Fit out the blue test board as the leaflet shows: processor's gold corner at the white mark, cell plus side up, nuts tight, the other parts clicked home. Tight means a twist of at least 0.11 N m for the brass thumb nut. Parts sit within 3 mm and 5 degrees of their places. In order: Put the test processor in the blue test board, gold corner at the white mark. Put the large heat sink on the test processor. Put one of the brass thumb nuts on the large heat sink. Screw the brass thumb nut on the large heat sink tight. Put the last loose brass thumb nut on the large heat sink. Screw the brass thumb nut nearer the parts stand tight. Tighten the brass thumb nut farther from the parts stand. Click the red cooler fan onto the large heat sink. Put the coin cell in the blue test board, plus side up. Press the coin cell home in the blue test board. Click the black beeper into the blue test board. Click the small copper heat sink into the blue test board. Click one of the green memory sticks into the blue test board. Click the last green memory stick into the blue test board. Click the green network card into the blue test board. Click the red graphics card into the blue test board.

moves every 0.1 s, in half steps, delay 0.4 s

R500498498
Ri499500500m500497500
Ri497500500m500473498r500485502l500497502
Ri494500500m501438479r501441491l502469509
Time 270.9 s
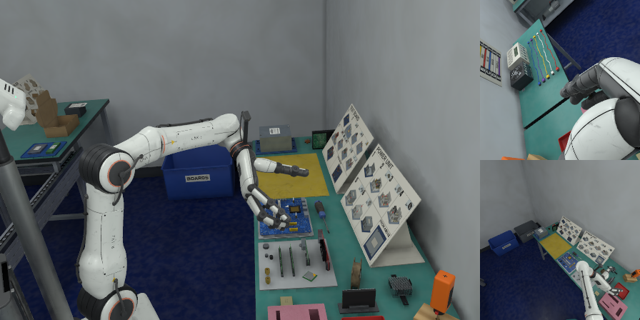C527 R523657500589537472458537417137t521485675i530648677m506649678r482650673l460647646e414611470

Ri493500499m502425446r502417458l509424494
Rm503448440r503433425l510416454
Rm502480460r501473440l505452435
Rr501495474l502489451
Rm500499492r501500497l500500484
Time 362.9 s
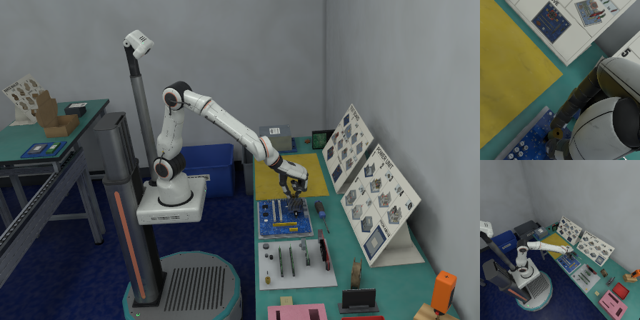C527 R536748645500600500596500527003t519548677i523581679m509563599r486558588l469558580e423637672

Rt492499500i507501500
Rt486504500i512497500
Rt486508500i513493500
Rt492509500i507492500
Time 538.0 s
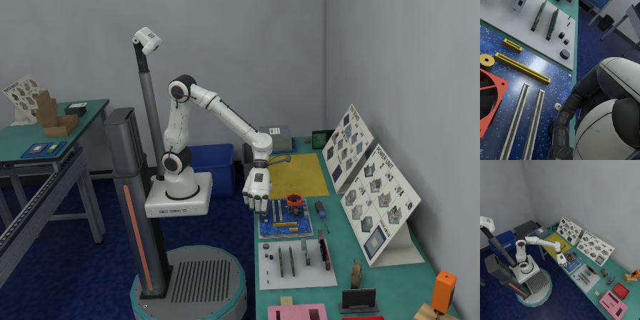C527 R503757625500600496478496403000t524558653i528572656m509562598r486558588l470557579e427636690

Rr500501497
Rm500502498r499502498
R500500500l500501499
R500494500m500501499r500502499
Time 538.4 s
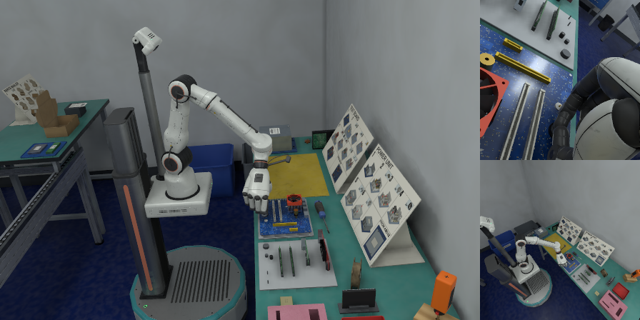C527 R503758625500600496478496403000t524558653i528572655m509562593r486558583l469558575e427636690

R500484498
R499472494
R498460490
R499450488
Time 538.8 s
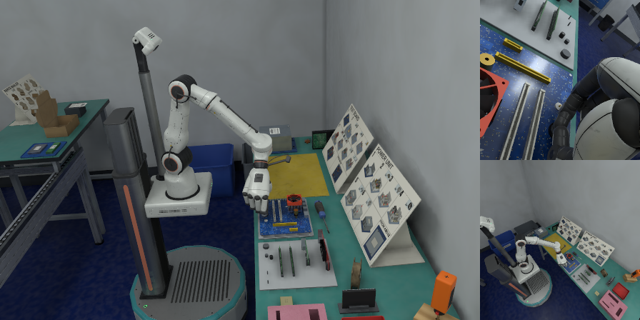C527 R503758625500600496478496403000t524558653i528572656m509564589r485560580l469559573e427636690

R499454488
R498466492
R499480496
R500492498
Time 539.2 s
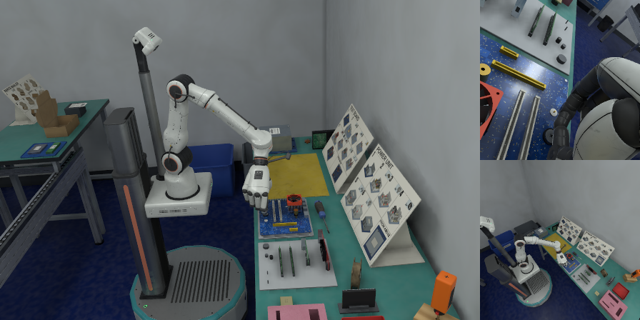C527 R503752624500600496478496403000t524558653i528572656m509564589r486561579l469560572e424635691

hold
hold
Rt503517492i503484490
Rt502512496i501488496
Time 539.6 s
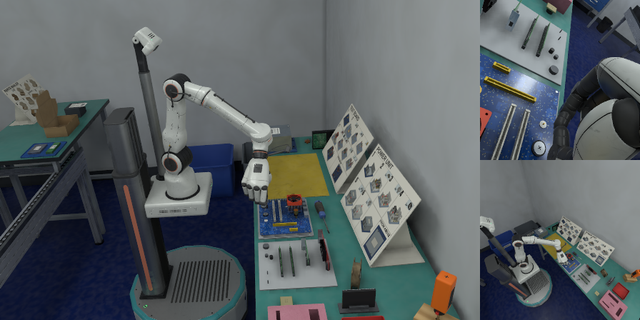C527 R503744622500600497478497403000t524558653i528572656m509564589r486561579l469560572e421634692

Rt502499511i497509515m500500503r499500501
Rt498467524i493545524m499501506r499500504l501498503
Rt498441520i493557518m499498514r500498505
Rt499436508i497551504r500498506l502496507
Rt500462499i502532496m500499507r500497510l500499506
Rt500485497i502518496m500500503r500498508l500499505
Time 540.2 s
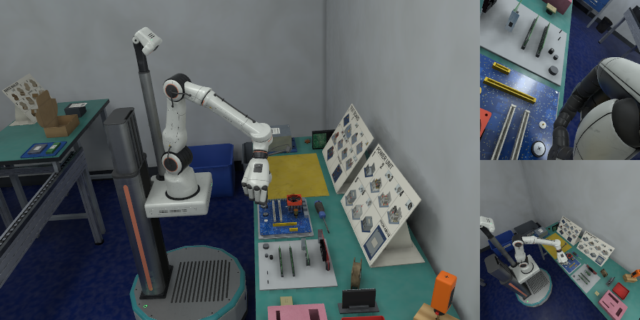C527 R503744622500600497478497403000t523557658i526573662m509564590r486561580l469560572e421634692

Rt499494499m500500502r500498505
Rt499497499r500500502l501500502
Rl501500502
Rt500499500l501500502
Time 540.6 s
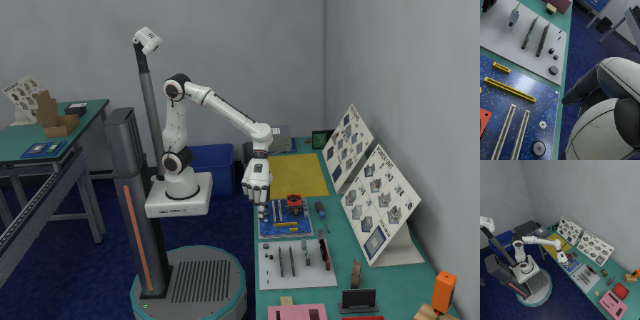C527 R503744622500600497478497403090t522490677i520640679m509562603r486558588l470556579e421634692

Rl500500502
hold
R499498496t500509502i500490502l500499501
R500498480t500515502i500485502
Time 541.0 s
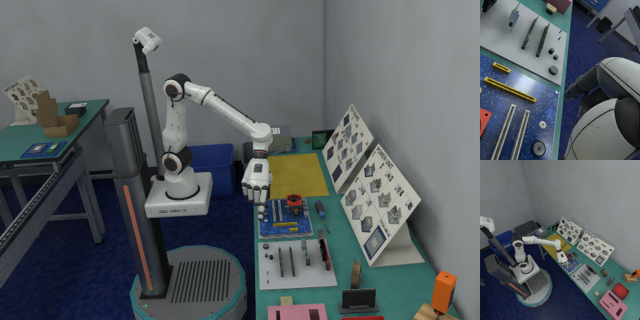C527 R503744622500600497478497403100t521484675i521648676m509562605r486557594l470556582e421634692

R501496457500502500500t500515501i500485501l501500500
R501492430502506500500t500511500i500489500
R503486409502508500500t500510500i500489500
R504482395500508500500t500511500i500489500
R502478387500508498500t500511500i500489500
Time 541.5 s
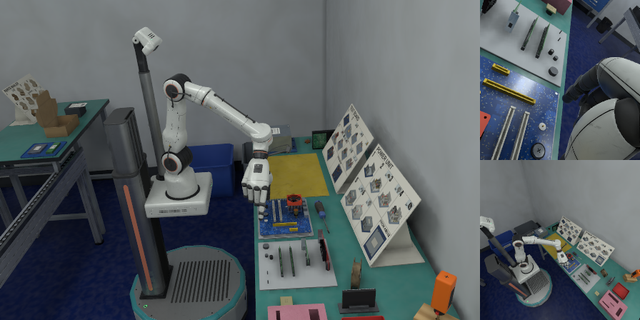C527 R503744620499600497478496403086t521493677i521638678m509562605r486557594l469555585e422634691

R504476385500510498500t500509500i500489500
R504476385498512498500t500509500i500489500
R504480385498512500500t500509500i500488500
R503488389500512500500t500509500i500487500
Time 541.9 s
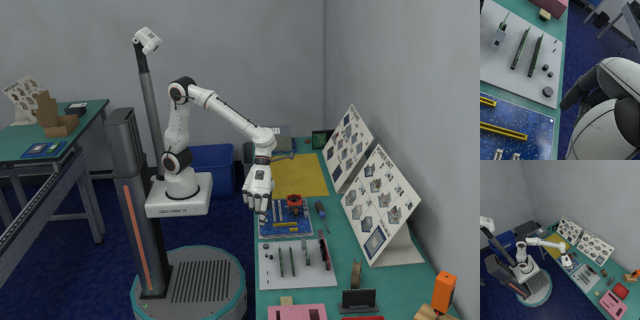C527 R504742602499600498473498404062t521508677i521622678m509562605r486557594l470556584e428637684

R503504399500512498500t500510500i500487500
R501520422498512498500t500510500i500487500
R501530459t500511500i500493500
R501528487t500512500i500494500
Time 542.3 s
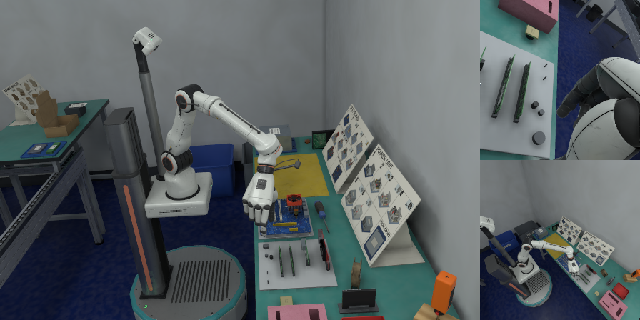C527 R505737576499600500465500406043t521521677i521607678m509562605r486557594l470556584e437642672

R500514502t500504499i500497499
Rt500508498i501487497m500500498r500500498l500500499
R498496502t500503500i500499500m500500501r501500500l500500501
Rm500500501r500500501l500500501
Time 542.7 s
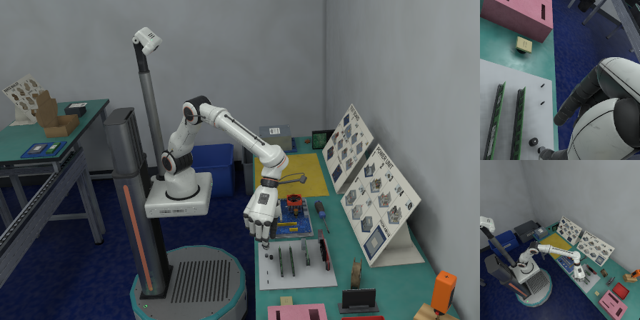C527 R506741559499600502458501409023t522533677i522592679m509562605r486557594l470556584e444650661

Rt500499501i499504501r500500501
Rt500502500i500502500
R499496504i500501500
R497496505
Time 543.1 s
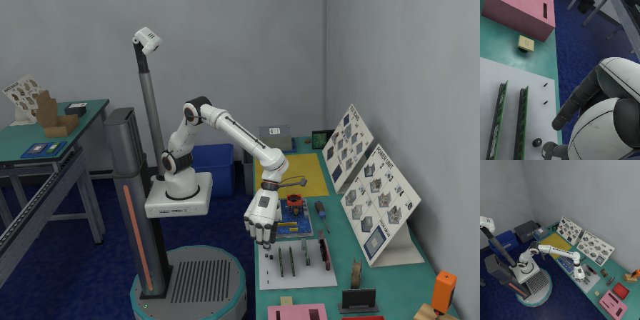C527 R506743559500600500458500409009t522543676i523584677m509562604r486557593l470556584e444651661

Ri499501500
hold
hold
R502516502496502501500
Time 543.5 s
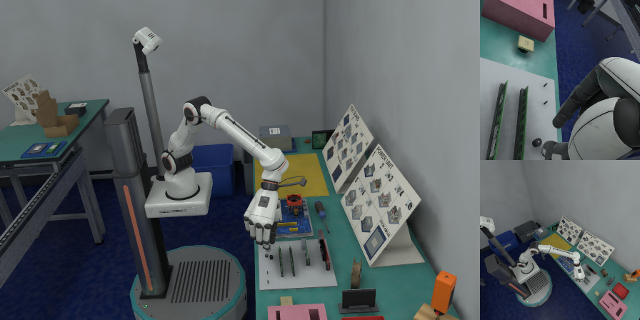C527 R506743559500600500458500409010t522544677i522588678m509562606r486557594l470556585e444650661

R504536501494502501500
R502546502495500503500
R500542500
R500534502498500500500
R500522502
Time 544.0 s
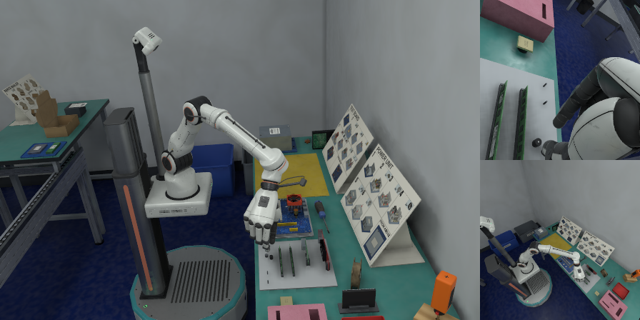C527 R506744559500600499458499409010t522544677i522588678m509562606r486557594l470556585e444651661

R498512502
hold
hold
hold
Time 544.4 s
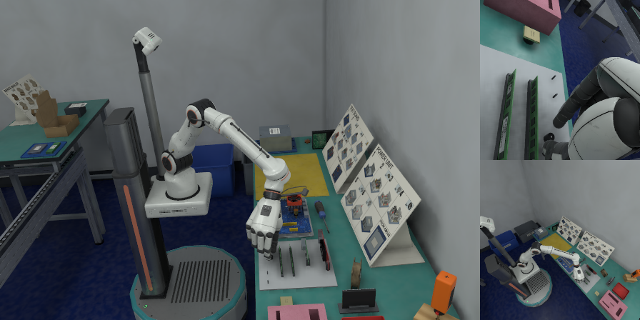C527 R506754559498600496458496410010t522544677i522588678m509562606r486557594l470556585e447653659

R498502502
R498504502
R498498502t499500500
hold
R498498500
hold
Rt500499500
hold
Rt500502500i500498500
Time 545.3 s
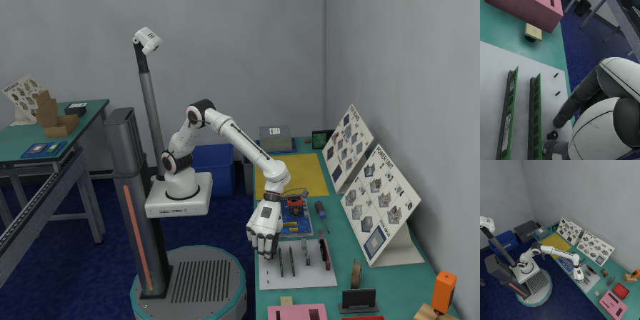C527 R506755559498600496458496410010t521545676i522588678m509562606r486557594l470556585e447653659

R498498500503500497500t500504500i500496500
R498498500507500494500t500505500i500496500
R498498498t500504500i500495500
Rt500504500i500495500
Rt500504500i501495500
Rt500500499i500499500
Rt501503498i501496498m500500499r500500499l501500499
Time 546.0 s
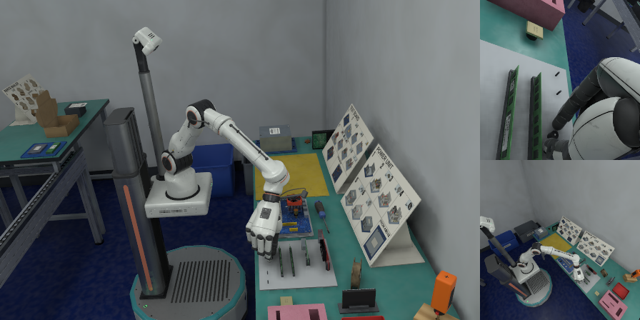C527 R506755559500600499458500409004t521548676i522584678m509562606r486557594l470556585e447653658

Rt501507498i501492497m500499495r500500496l501500496
Rt501510498i502491497r500500496
Rm500500495r500500496l501501496
R498496502m500500495r500500496l501501496
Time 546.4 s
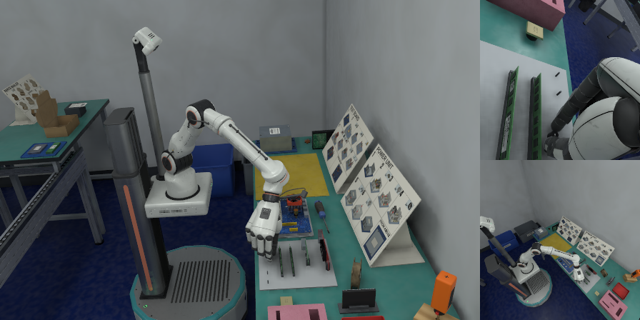C527 R506755559500600499458500409001t521550676i523581679m509562606r486557594l470556585e447653658

R498486502r500500496
R497474505m500500496r500501496l500501497
R497468513500498500500m500500496r500501496l500501497
R497468531500496500500
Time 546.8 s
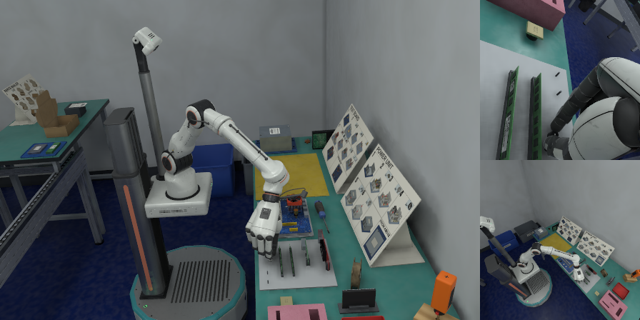C527 R506755559500600499458500409000t522551676i524580678m509562600r486557589l470556580e447653658

R497470562500494500500m500500496r499501496l500501497
R495474591500494500500
R496480613500492502500m500501497r499502498l500501498
R496486622502490502500
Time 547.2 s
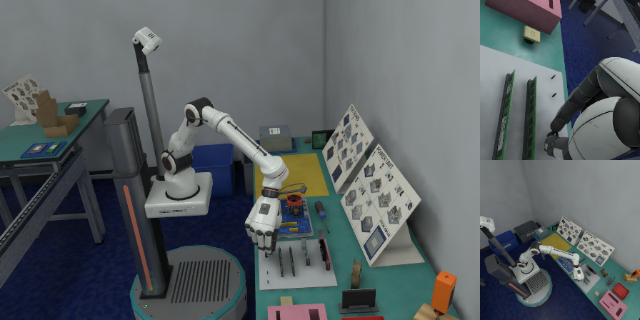C527 R506750561501600499459500409000t522551676i524580678m509562594r486558584l470558576e445652660

R496490622502490502500i500492497m500502498r500502499l500501499
R494494622502492502500
R494500616504492501500
R495506601504492501500
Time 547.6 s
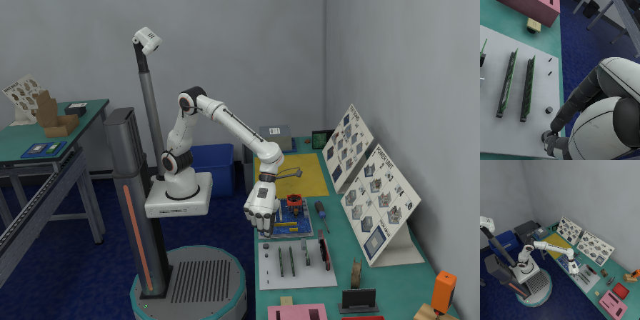C527 R506746581500600499464499407000t522551676i524580678m509563590r486559580l469559573e439643671

R497516570504494501500
R497522535502496502500
R499516513
hold
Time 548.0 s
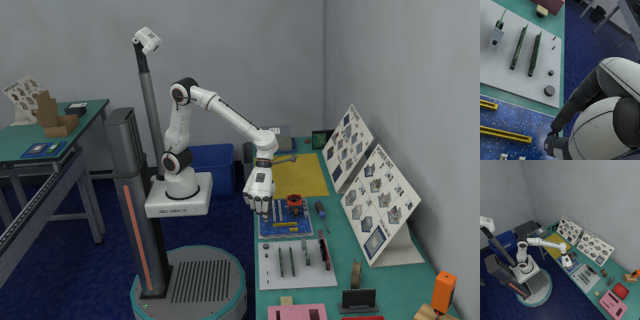C527 R505745606501600499470499405000t522551676i523580678m509564589r486560580l469560572e429637684

hold
R498498500502500500500
hold
hold
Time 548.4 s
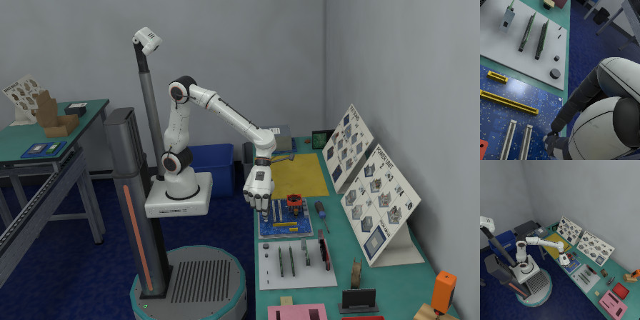C527 R504749614500600499472499404000t522551676i523580678m509564589r486560580l469560572e427636687

R498504500
R496508501
R496508501
R498506500
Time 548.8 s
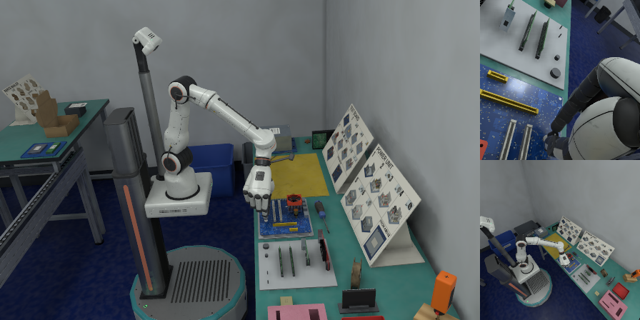C527 R504749614500600500472500404000t522551676i523580678m509564589r486560580l469560572e427636687

R498506500
R498506500
R498506500
R500504500
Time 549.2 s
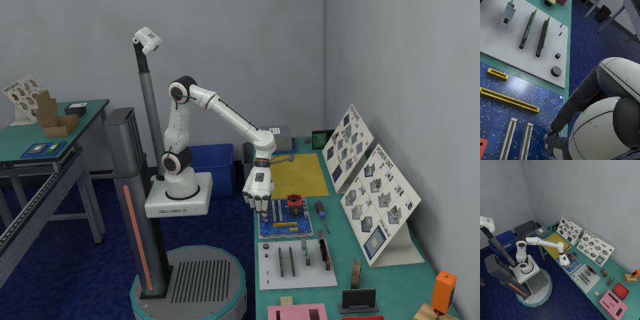C527 R504750614500600500472500404000t522551676i523580678m509564589r486560580l469560572e427636687

R500504500
R498504500
R498504500
hold
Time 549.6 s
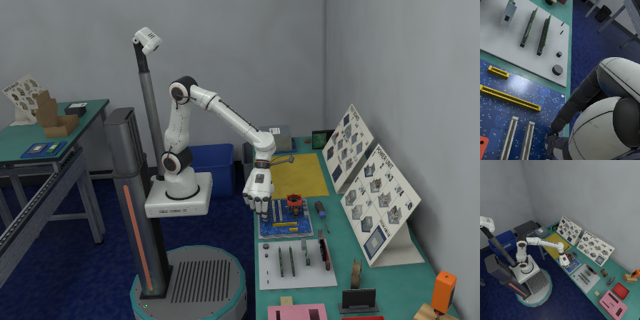C527 R504752614500600500472500404000t522551676i523580678m509564589r486560580l469560572e428636687

hold
R498502500i501493498
Rt501504499i501497499
Rt500499500i500500499
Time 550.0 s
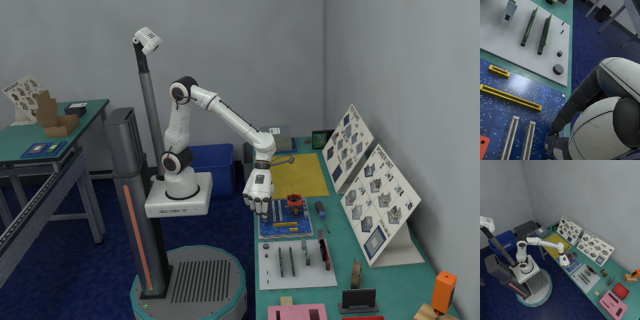C527 R504752614500600500472500404000t522551676i523580678m509564589r486560580l469560572e428636687

Ri500501500
Rt500498500i500502500
Rt500498500i499502500
Rt500497500i499503500
Rt500497500i499504500m500500501r500500501l500500501
Rm500500503r500499502l500499502
Rm500501505r500498506l500500504
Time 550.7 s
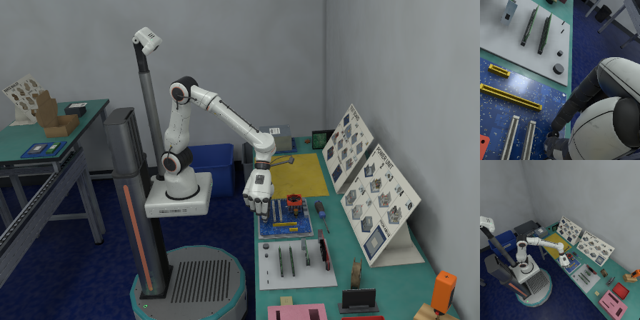C527 R504753614500600500472500404003t521549677i523582678m509564589r486560580l469560572e429636687

Ri500502501m500498508l501497506
R500490500m500500506l501498504
R500478500t500499500m499498508r500500503l501497505
R498462502m500498506r500500503l501498504
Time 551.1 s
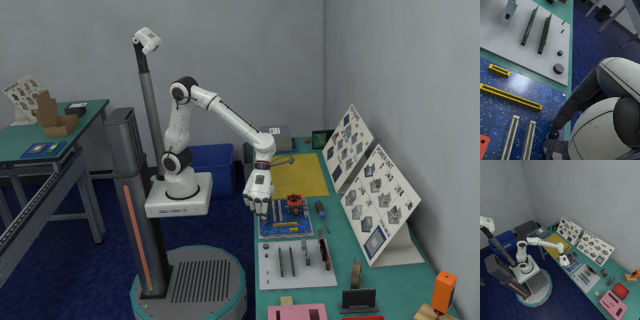C527 R504753614500600500472500404008t521546677i522586677m509564590r486560581l468560573e429636687

R498452502m500498506r500500503l501498504
R498452500i499500500m500500503r500500503l501500503
R500464500r500500503
R500478500r500500503
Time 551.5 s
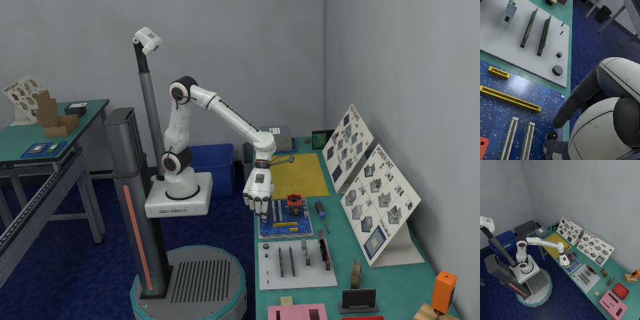C527 R504750614500600500472500404009t521545676i522588678m509563599r486558587l469557580e428636687

R500490500r500499502
Rr500499502
hold
hold
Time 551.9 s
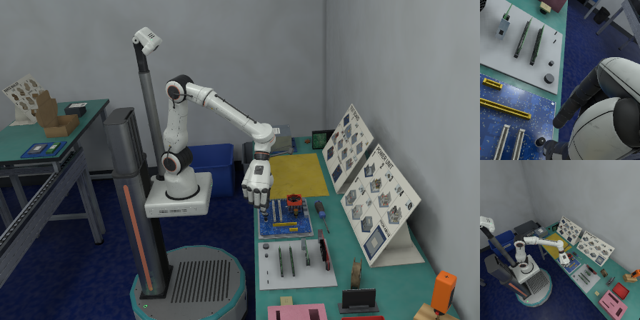C527 R504741614500600500472500404009t521545676i522588678m509561605r486558591l470555584e424635689

hold
Rm500500501
R500500498
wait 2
R498496502500498498500
R498482509494494491500t500494500i500506499
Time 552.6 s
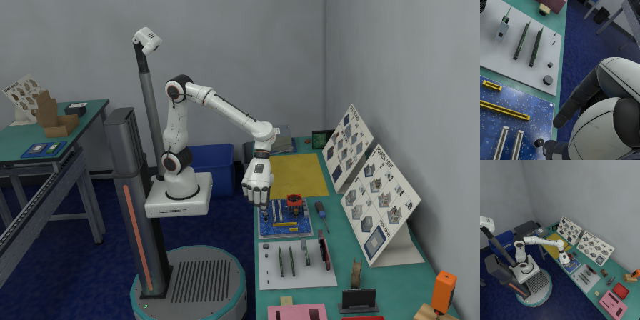C527 R504740614500600500472500404009t521545676i522588678m509561605r486557594l470555584e424635689

R500464520486490485500t500489500i500511499
R505452544478484474500t500489500i499511500
R513448569470478466500
R518450594463474463500
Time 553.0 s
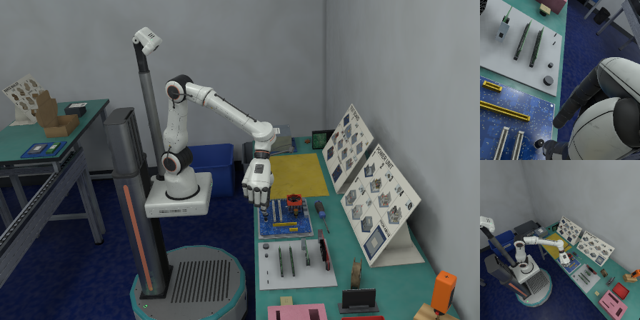C527 R504740614500600500473500404009t521545676i522588678m509561606r486557594l470555584e423635689

R525460607462472465500i500501500
R531470616465474469500
R536476617468476476500
R538480619470476482500
